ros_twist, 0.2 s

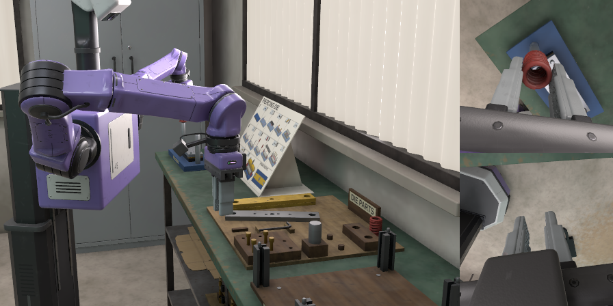R 450 -330 988, 0 0 -100, 50 -87 0, 22. L 108 870 971, 5 16 -98, 95 -32 0, 33. Base. Camera 621 -1486 1404, -13 96 -25, 99 13 0

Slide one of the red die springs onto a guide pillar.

right_twist: {linear: {x: 0.000, y: 0.000, z: 0.000}, angular: {x: 0.00, y: 0.00, z: 0.00}}
right_gripper: {position: 0.022}
left_twist: {linear: {x: -0.002, y: 0.005, z: -0.020}, angular: {x: 0.00, y: 0.00, z: 0.00}}
left_gripper: {position: 0.000}
cmd_vel: {linear: {x: 0.000, y: 0.000}, angular: {z: 0.00}}
